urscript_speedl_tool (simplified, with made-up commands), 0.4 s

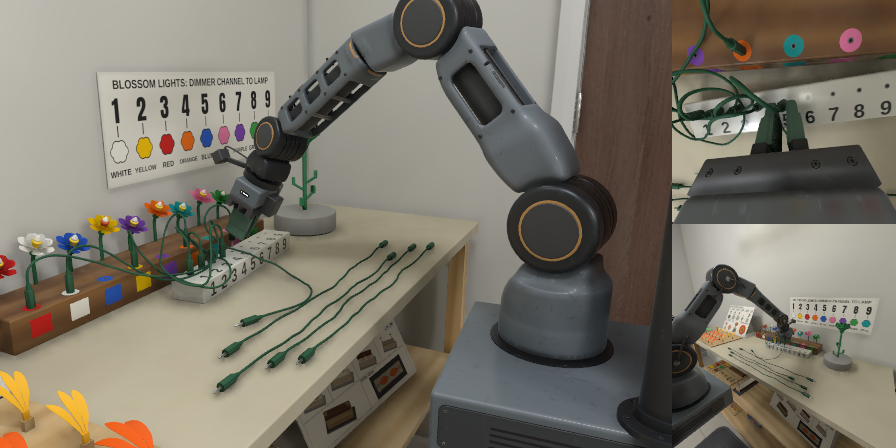R -177 283 1043, -44 89 15, 34 1 94, 10. Base. Camera 366, 0 25 97, 100 0 0

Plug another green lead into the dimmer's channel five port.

speedl(in_tool([-0.001, 0.000, 0.003, 0.00, 0.00, 0.00]), a=5)
rq_move(255)
set_base([0.000, 0.000, 0.000])
